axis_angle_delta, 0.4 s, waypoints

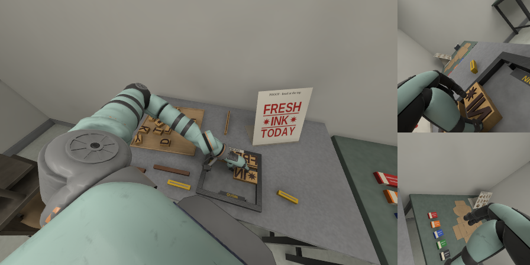R 399 -304 1459, 0 0 -100, 77 -64 0, 81, tips 13 -10 103, 18 89 104, 3 90 105. L 345 43 932, 11 -28 -95, -32 90 -30, 28, tips 13 -11 104, 13 -67 105, 6 -36 62. Base. Head 35 50. Camera 73 44 1472, 49 37 -79, 58 -81 -2

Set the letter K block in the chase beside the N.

right position: 0.0 0.0 0.0; rotation: -0.54 -0.64 0.55 0.3
left position: 0.0 0.7 1.2; rotation: 0.06 -0.06 1.00 6.9; gripper: 3.6; thumb: 0.0 0.6 0.0; index: 0.0 -0.6 0.0; middle: 0.0 0.0 0.0
base: 0.0 0.0 0.0
head: -0.8 -0.6
